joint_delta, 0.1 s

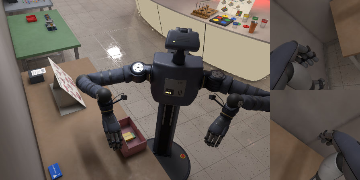R joints 67 71 -47 118 85 -75 6, 489 -283 1132, 5 -6 -100, 81 59 0, 96, tips 15 -22 118, 21 114 119, 4 114 121, -12 115 117, -27 109 99. L joints 85 69 -63 133 85 -75 30, 421 193 1143, 0 1 -100, -82 57 0, 40, tips 15 -20 124, 21 -75 126, 4 -75 126, -12 -75 122, -27 -77 109. Torso joints 745. Base. Camera 1191 -88 2045, -76 -11 -64, -16 99 3

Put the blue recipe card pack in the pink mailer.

R489501500426498516406500t500499499i500501499m500501499r500502499l500504498 L500499500499499499501501t500500500i500500500m500500500r500499500l500500500
